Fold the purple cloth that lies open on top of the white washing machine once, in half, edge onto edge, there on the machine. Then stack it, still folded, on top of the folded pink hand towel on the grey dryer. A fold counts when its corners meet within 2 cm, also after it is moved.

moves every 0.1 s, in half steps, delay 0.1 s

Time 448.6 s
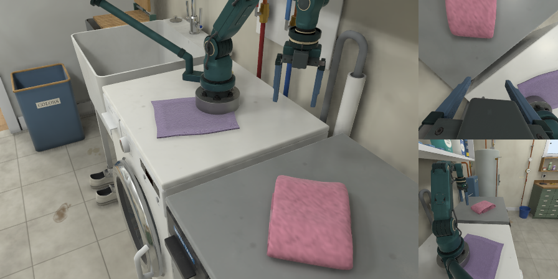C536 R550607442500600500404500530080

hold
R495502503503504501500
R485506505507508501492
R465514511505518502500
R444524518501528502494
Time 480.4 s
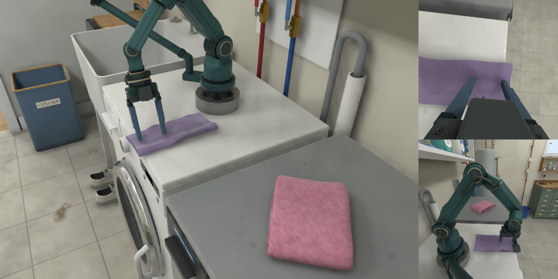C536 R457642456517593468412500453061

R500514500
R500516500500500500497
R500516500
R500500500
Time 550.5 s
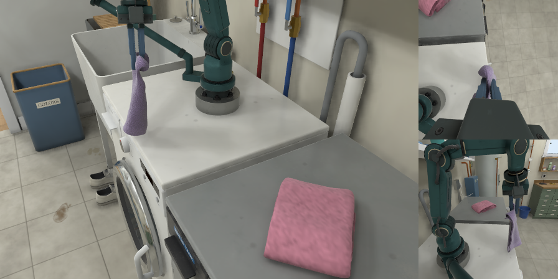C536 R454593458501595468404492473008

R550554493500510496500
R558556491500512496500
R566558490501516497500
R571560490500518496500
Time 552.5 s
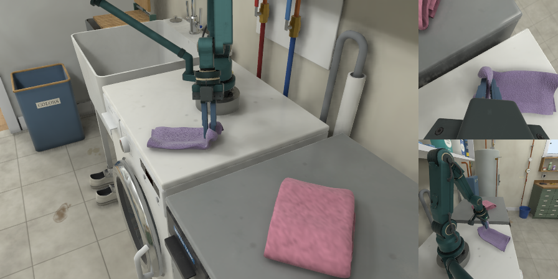C536 R498639449503594467401508511009

hold
hold
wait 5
R502498499
hold
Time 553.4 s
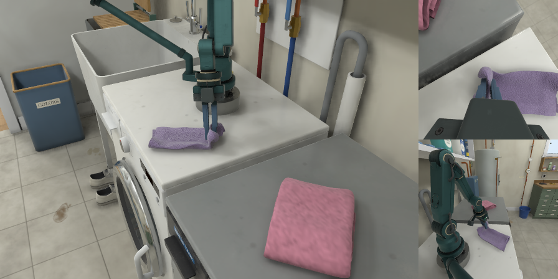C536 R499639449504594466401508512009

hold
hold
R503502501502498499500
R504502500502498499506
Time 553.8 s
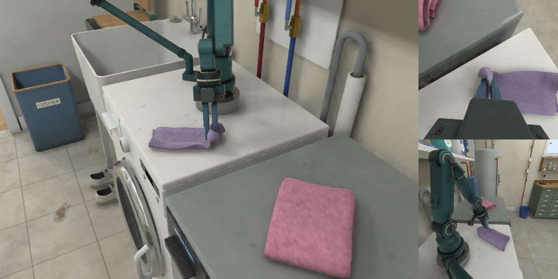C536 R499639449504594466401508512009

R506502499504498500500
R506504499505498502509
R506504499510498506500
R504504500512500510500
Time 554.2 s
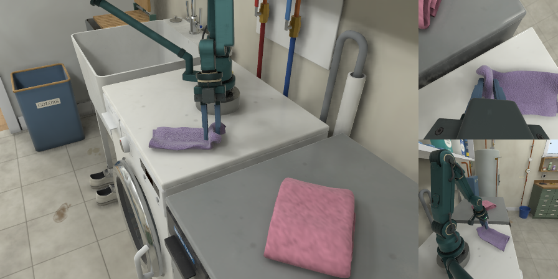C536 R500640449504595468401508511021

R506502499513502513506
R506502499512506516500
R506500499513506518505
R506500499509506522500
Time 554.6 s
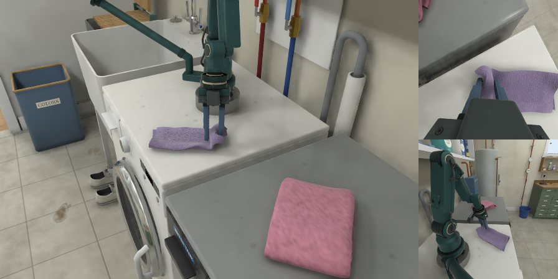C536 R501640449497597476401500511027

R505500497505506524506
R506502499502506526500
R507502496500506527510
R510502497497506526500
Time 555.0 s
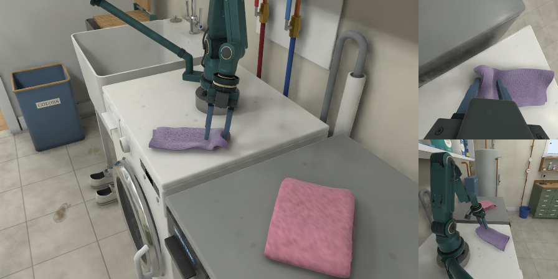C536 R502640449482596480402485515038

R513500496495504522512
R519502497494502514500
R522502496493500508509
R525502497494498501500
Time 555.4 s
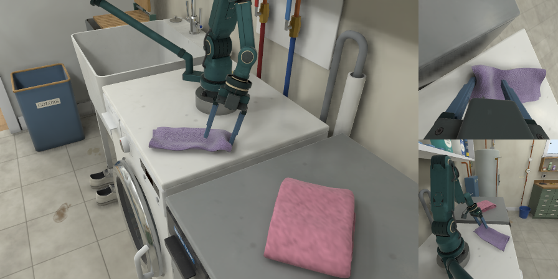C536 R504640448469593479406472517060

R527502496495498498503
R529502495496496496500
R529500495494496496500
R525500497495496494500
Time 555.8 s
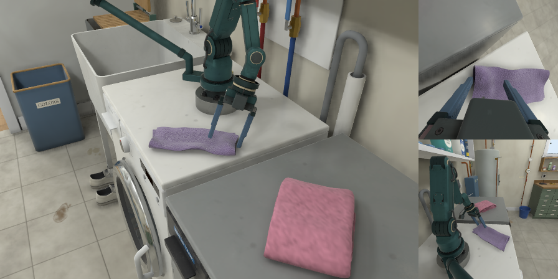C536 R508641447469592475405472517072

R519498497496498496500
R513500498
hold
R502500499499500498500
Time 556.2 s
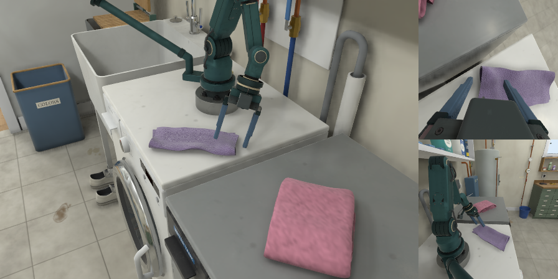C536 R512641447471592472405475516072

hold
hold
hold
hold
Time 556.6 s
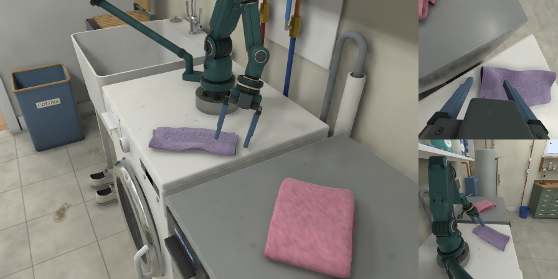C536 R512641447472592472404476516072

hold
hold
R498500501
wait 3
R502496499503490501496
R503490501505478502487
R506480504511456504500
R508472507515440504491
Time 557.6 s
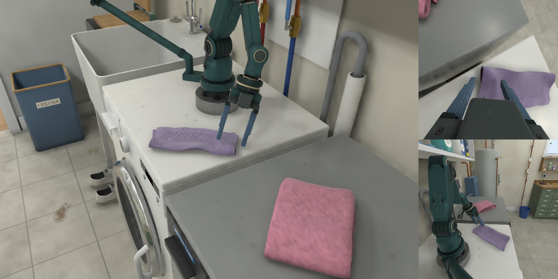C536 R512640447473592472404475512059

R512468510520428504500
R511472513521422503494
R513480518522418505500
R513490522522416505495
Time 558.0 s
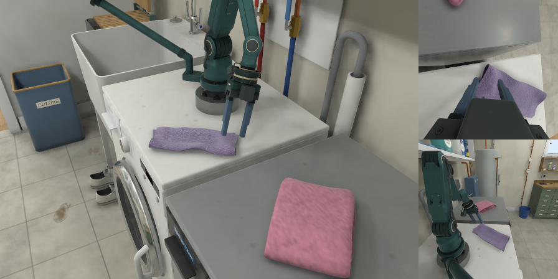C536 R514635449484595473409475467044

R513498527522416505500
R511502528524416504494
R512506530522416505500
R514508529522416505500
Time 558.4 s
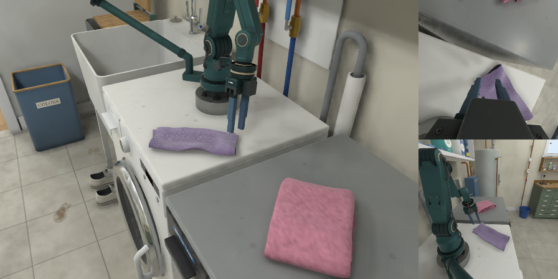C536 R516634453492597479432480429033

R512514530520426504500
R511520526517440503500
R506526522511462504500
R505524515505478502497
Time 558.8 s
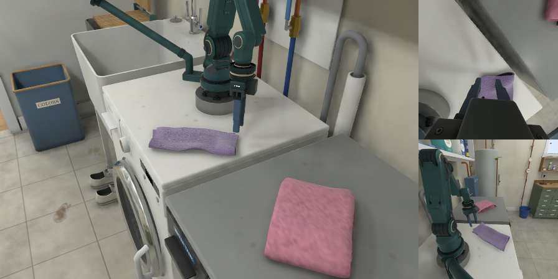C536 R518636457498599489470489405033

R503518510
hold
hold
hold
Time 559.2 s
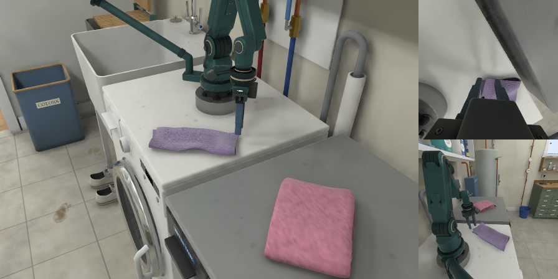C536 R519640459498600491479491403030

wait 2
R500502500
R500506500
R498512501
R498514501
R497514499
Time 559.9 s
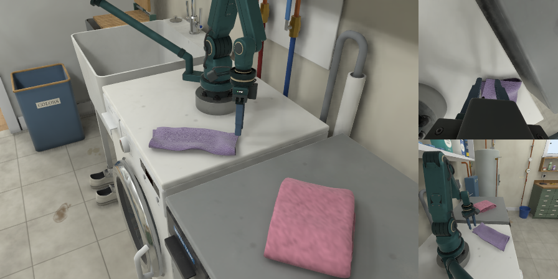C536 R519640459498600491479491403030

R499514498
R500514500
R500514500
R500514500
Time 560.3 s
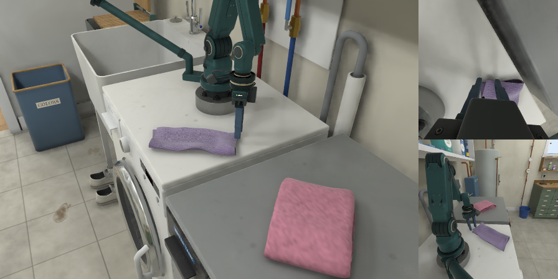C536 R518643459498600491479491403030

R500514500
R500514500
R500514500
R500516500
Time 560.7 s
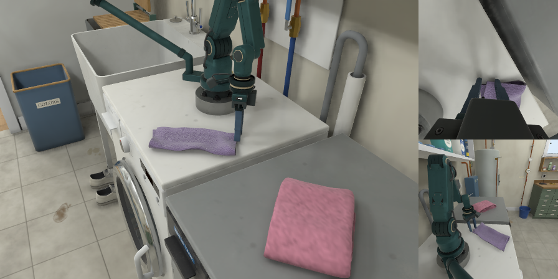C536 R518645459498600491479491403030

R500500500
hold
hold
hold
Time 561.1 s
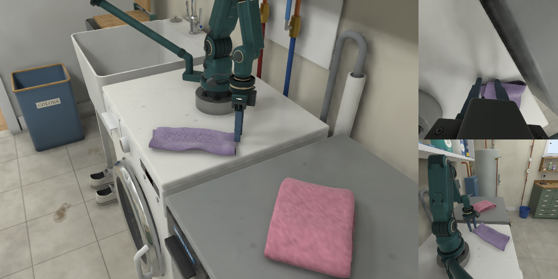C536 R518645459497600491479490403030

hold
hold
R500502500500500500490
R500502500500500500490
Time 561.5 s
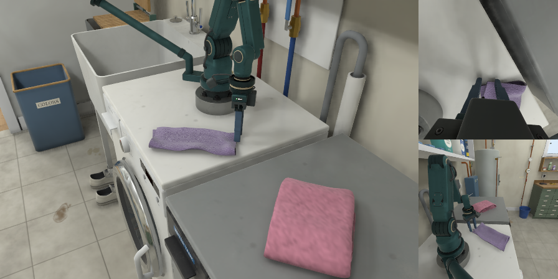C536 R518645459498600491479490403025

R500502500502500499490
R501502502502500499490
R501502502502500499492
R501502502500500500495
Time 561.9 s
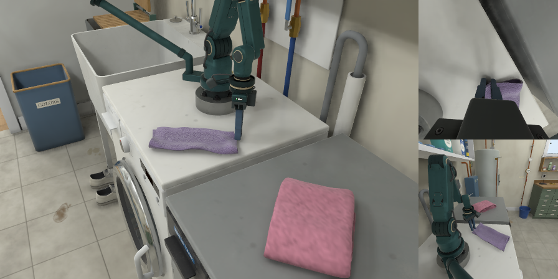C536 R518645459498600491479491403008

hold
hold
hold
hold
R496498500504500500500
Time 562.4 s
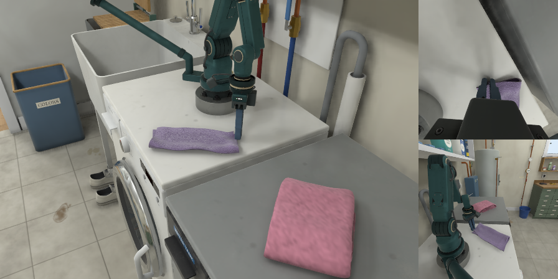C536 R518645459498600491479490403006

R494492501506498499500
R490482503512494496500
R489474505513492496500
R487468509513492496500
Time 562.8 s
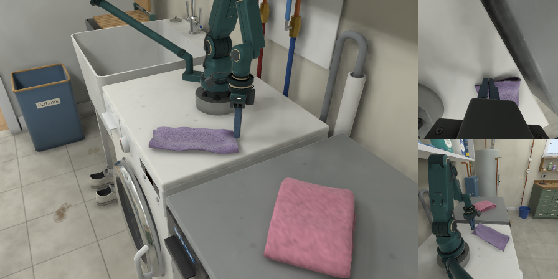C536 R517643460499600495481495402003

R486466512
R484474517
R486488520503498501500
R488506521
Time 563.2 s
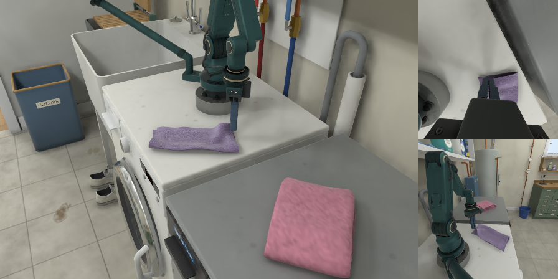C536 R515638462500600500484500401003

R491518518
R496522511500500500500
R498518505
R501512502
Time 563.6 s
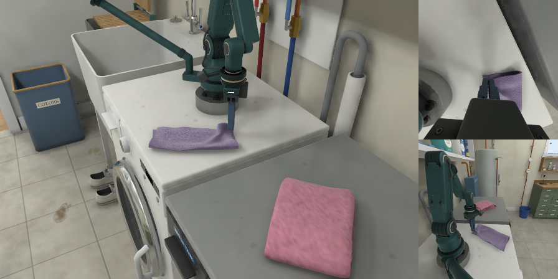C536 R513641464500600500484500401003

hold
hold
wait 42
R500500500500500500523
hold
